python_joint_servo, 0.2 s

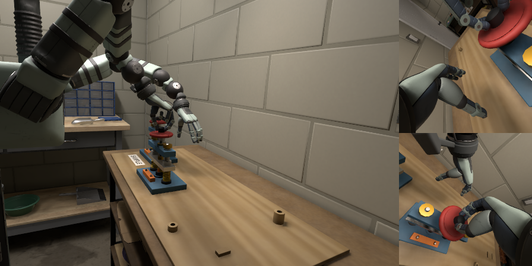R joints 147 17 61 131 68 -5 30, 423 -105 205, -1 0 -100, 97 -26 -1, 15, tips 13 25 104, 20 53 105, 6 52 105, -9 36 47. L joints 118 10 57 81 23 -27 -77, 541 -62 153, 5 0 -100, -22 98 -2, 81, tips 12 13 102, 17 -89 104, 4 -92 104, -11 -93 101. Torso joints 738. Base. Camera 145 -887 353, 47 86 -19, 88 -47 6
right.servo_j([2.574, 0.296, 1.057, 2.282, 1.183, -0.083, 0.531])
right.gripper.move(0.015)
right.move_thumb(0.013, 0.025, 0.104)
right.move_index(0.020, 0.053, 0.105)
right.move_middle(0.006, 0.052, 0.105)
right.move_ring(-0.009, 0.036, 0.047)
left.servo_j([2.061, 0.167, 0.987, 1.408, 0.400, -0.467, -1.339])
left.gripper.move(0.081)
left.move_thumb(0.012, 0.013, 0.102)
left.move_index(0.017, -0.089, 0.104)
left.move_middle(0.004, -0.092, 0.104)
left.move_ring(-0.011, -0.093, 0.101)
torso.move(0.738)
base.move(0.000, 0.000, 0.000)

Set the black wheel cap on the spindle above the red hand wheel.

right.servo_j([2.572, 0.296, 1.056, 2.284, 1.182, -0.080, 0.533])
right.gripper.move(0.001)
right.move_thumb(0.014, 0.039, 0.100)
right.move_index(0.019, 0.047, 0.103)
right.move_middle(0.005, 0.046, 0.102)
left.move_thumb(0.012, 0.012, 0.102)
left.move_index(0.018, -0.092, 0.103)
left.move_ring(-0.010, -0.093, 0.101)
